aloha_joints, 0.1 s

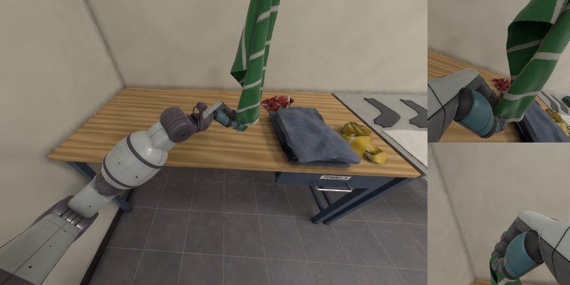R joints 130 57 -63 108 88 -38 69, 741 -90 1429, 19 87 -45, 90 2 43, 0, tips 20 48 153, 30 65 155, 6 59 154. L joints 65 34 -37 123 42 -51 81, 695 -55 982, 6 -88 -47, -100 -3 -8, 0, tips 21 -43 154, 30 -64 155, 6 -63 155. Torso joints 373. Base. Head 5 45. Camera 236 7 1325, 70 6 -71, 9 -100 0
[1.142, 0.597, -0.654, 2.152, 0.727, -0.886, 1.413, 0.00, 0.021, -0.043, 0.154, 0.030, -0.064, 0.155, 0.006, -0.063, 0.155, 2.271, 0.989, -1.107, 1.887, 1.528, -0.659, 1.199, 0.00, 0.020, 0.048, 0.153, 0.030, 0.065, 0.155, 0.006, 0.059, 0.154, 0.373, 0.000, 0.000, 0.000, 0.087, 0.785]

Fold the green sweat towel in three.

[1.142, 0.597, -0.654, 2.152, 0.727, -0.886, 1.413, 0.00, 0.022, -0.058, 0.149, 0.029, -0.054, 0.151, 0.006, -0.058, 0.153, 2.272, 0.989, -1.107, 1.887, 1.528, -0.659, 1.199, 0.00, 0.025, 0.077, 0.141, 0.028, 0.043, 0.145, 0.007, 0.052, 0.150, 0.373, 0.000, 0.000, 0.000, 0.088, 0.785]
